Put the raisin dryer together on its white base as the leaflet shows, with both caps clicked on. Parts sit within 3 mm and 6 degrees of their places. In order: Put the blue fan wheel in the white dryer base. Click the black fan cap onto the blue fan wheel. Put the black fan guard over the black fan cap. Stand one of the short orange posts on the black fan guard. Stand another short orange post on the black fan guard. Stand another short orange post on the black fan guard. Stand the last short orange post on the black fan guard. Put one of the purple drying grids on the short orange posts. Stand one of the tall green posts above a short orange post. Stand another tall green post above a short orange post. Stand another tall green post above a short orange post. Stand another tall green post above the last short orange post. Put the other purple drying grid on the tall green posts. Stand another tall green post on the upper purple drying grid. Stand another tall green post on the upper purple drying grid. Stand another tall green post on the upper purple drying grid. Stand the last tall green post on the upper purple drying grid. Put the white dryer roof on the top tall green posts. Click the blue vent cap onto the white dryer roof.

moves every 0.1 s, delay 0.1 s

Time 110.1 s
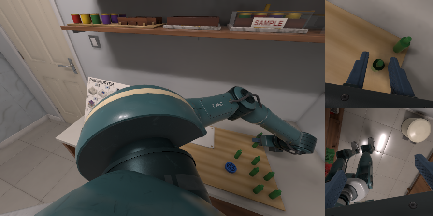C538 R575534167499600501523501403110e523491115 L618637352503577564600500495032e551561324 E577538

L500512500
L500507500
hold
hold
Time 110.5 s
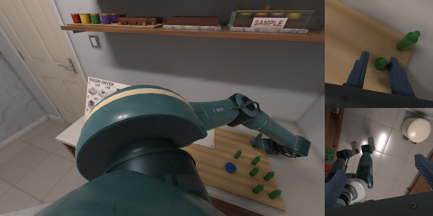C538 R575534167499600501523501403110e523491115 L618642353503577564600500495032e551563323 E577538

hold
L500500500500500500467
hold
hold
hold
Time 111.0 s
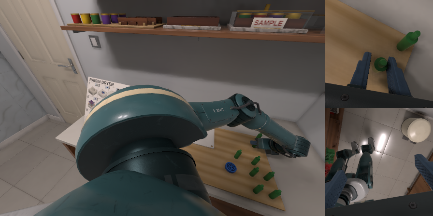C538 R575534167499600501523501403110e523491115 L618642353503577564600500495018e551563323 E577538

hold
hold
L500495500
L499485501
L490481509
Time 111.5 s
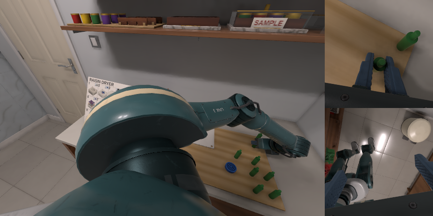C538 R575534167499600501523501403110e523491115 L618641352503577564600500494018e551563323 E577538

L476484521
L465489532
L460490537e467482540
L459491537e464481536
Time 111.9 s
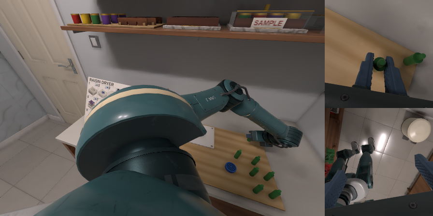C538 R575534167499600501523501403110e523491115 L610634360504577564600500494018e543556336 E577538

L458490537
L458490537
L458490537
L459491537
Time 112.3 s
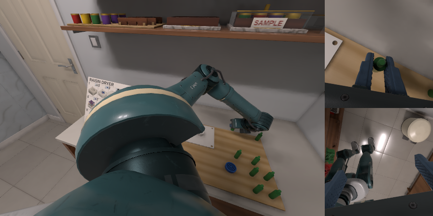C538 R575534167499600501523501403110e523491115 L592630375504577564600500494018e527549350 E577538

L459490537
L459490537
L459490537
L458491537
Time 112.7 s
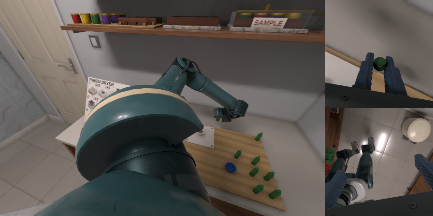C538 R575534167499600501523501403110e523491115 L575626390503577564600500494018e509546358 E577538

L459490537
L459490537
L459490537
L458490537501500500500
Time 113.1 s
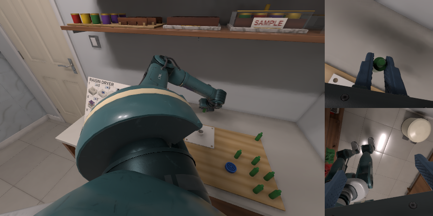C538 R575534167499600501523501403110e523491115 L555622407503577564600500494018e486545361 E577538

L458490537
L458490537
L459490537
L459490536
